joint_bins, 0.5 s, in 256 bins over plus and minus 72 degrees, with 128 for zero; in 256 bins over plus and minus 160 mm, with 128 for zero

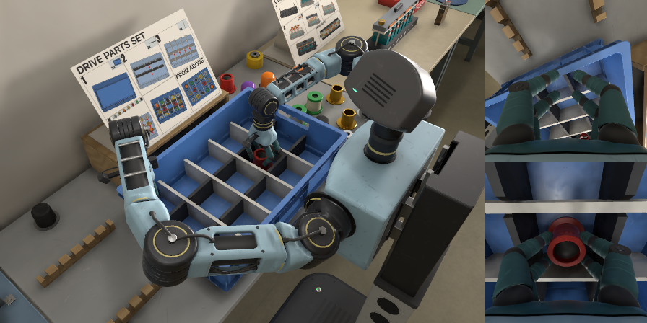R joints 96 36 -103 109 92 -80 73, 427 -97 62, 0 -1 -100, 100 -1 0, 36, tips 19 -25 130, 19 26 131, -19 26 131, -19 -25 130. L joints 111 56 -102 90 -78 95 8, 507 304 190, 0 0 -100, 90 -43 0, 19, tips 19 17 131, 19 -18 131, -19 -17 131, -19 18 131. Torso joints 631. Base. Camera -100 665 1021, 43 -54 -73, -79 -62 0

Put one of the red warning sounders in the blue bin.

128 128 128 128 128 129 128 49 129 115 133 128 147 138 128 146 138 128 110 137 128 128 128 128 128 128 128 43 128 128 128 128 128 128 128 128 128 128 128 128 129 128 128 128
